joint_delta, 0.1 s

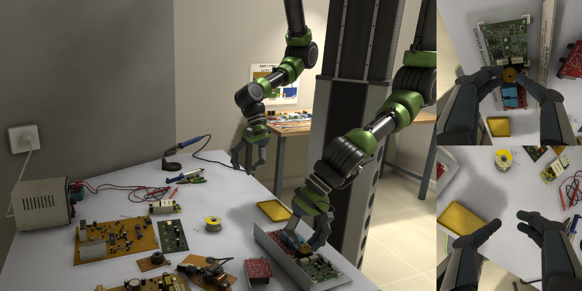R joints 3 -36 112 33 -71 54, 282 -190 135, 39 -13 -91, 23 -95 23, 25, tips 0 -22 145, 12 21 146, -12 21 147. L joints -14 -7 79 26 -39 138, 425 104 57, -1 1 -100, 76 -65 -2, 20, tips 0 19 146, 12 -17 147, -12 -17 147. Torso joints 809. Base. Camera 1122 372 543, -74 -59 -31, -63 78 2

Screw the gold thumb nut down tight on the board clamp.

R500500500500500500501t500500500i500500500m500500500 L474492506375555709498t500498500i500500500m500500500 B500500500
